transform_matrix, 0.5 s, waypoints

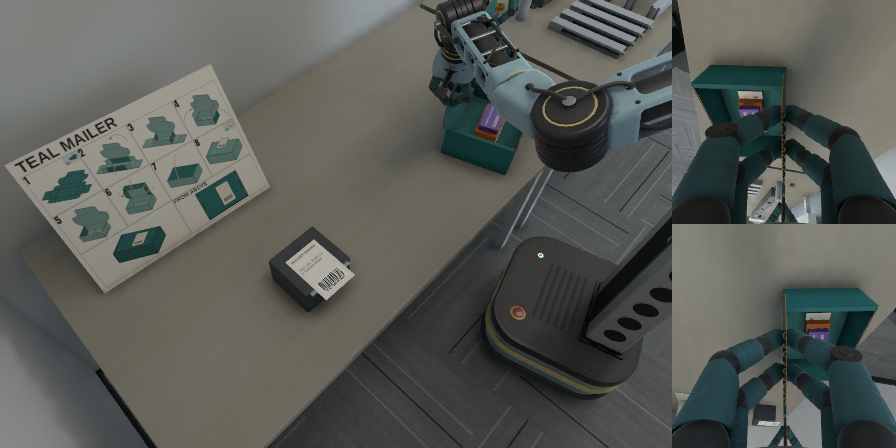R 514 -174 955, -3 30 -95, -100 -5 2, 0, tips 19 -6 130, 19 7 131, -19 7 130, -19 -6 130. L 498 125 954, 0 -31 -95, 100 6 -2, 0, tips 19 6 130, 19 -7 130, -19 -6 130, -19 7 130. Base. Camera 295 946 1619, 30 -50 -81, -86 -51 -1
right matrix: 0.046 -0.998 -0.033 0.514 -0.951 -0.054 0.303 -0.174 -0.305 0.018 -0.952 0.955; gripper: 0.000; thumb: 0.019 -0.006 0.130; index: 0.019 0.007 0.131; middle: -0.019 0.007 0.130; ring: -0.019 -0.006 0.130
left matrix: -0.064 0.998 -0.004 0.498 0.950 0.060 -0.307 0.125 -0.306 -0.023 -0.952 0.954; gripper: 0.000; thumb: 0.019 0.006 0.130; index: 0.019 -0.007 0.130; middle: -0.019 -0.006 0.130; ring: -0.019 0.007 0.130
base: 0.000 0.000 0.000

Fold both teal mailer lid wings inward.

right matrix: -0.149 -0.988 0.027 0.508 -0.941 0.150 0.304 -0.173 -0.305 0.020 -0.952 0.956; thumb: 0.019 0.014 0.118; index: 0.019 -0.024 0.108; middle: -0.019 -0.023 0.109; ring: -0.019 0.023 0.110
left matrix: -0.255 0.965 0.059 0.491 0.918 0.260 -0.300 0.122 -0.305 -0.023 -0.952 0.954; thumb: 0.019 -0.015 0.117; index: 0.019 0.025 0.109; middle: -0.019 0.024 0.110; ring: -0.019 -0.023 0.109
